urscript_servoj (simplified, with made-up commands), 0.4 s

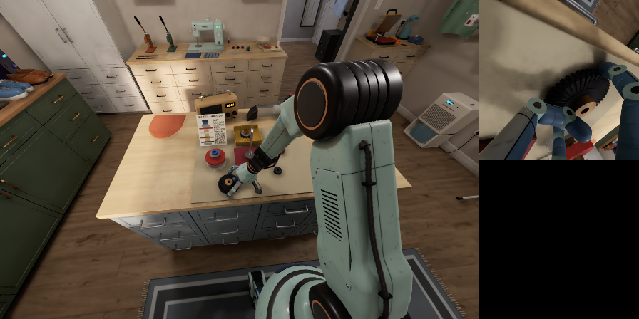R joints -8 32 119 61 30 -131, 423 178 12, 5 46 -89, 10 88 46, 89, tips 0 27 98, 57 33 149, -56 32 149. Torso joints 300. Base. Head -6 51. Camera 46 202 667, 62 -7 -78, -11 -99 0
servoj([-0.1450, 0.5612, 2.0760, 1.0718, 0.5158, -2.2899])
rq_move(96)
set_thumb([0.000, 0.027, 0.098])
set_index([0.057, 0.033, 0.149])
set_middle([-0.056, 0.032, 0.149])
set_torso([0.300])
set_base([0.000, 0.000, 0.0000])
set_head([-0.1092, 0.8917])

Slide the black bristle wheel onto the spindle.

rq_move(131)
set_thumb([0.000, 0.028, 0.100])
set_index([0.037, 0.022, 0.150])
set_middle([-0.036, 0.021, 0.150])
set_base([0.000, 0.000, 0.0001])
